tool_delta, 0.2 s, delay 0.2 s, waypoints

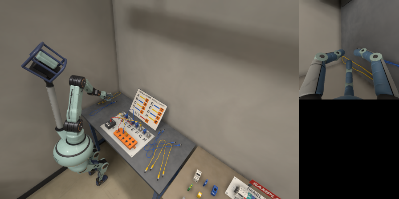R -391 1067 1290, 66 62 42, -66 75 -5, 27, tips 0 -22 147, 19 11 146, -19 11 146. Base. Camera 1191, 5 64 77, 100 -7 0

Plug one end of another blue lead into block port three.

R496559517491475445501t500501500i500500500m500500500 B499500500
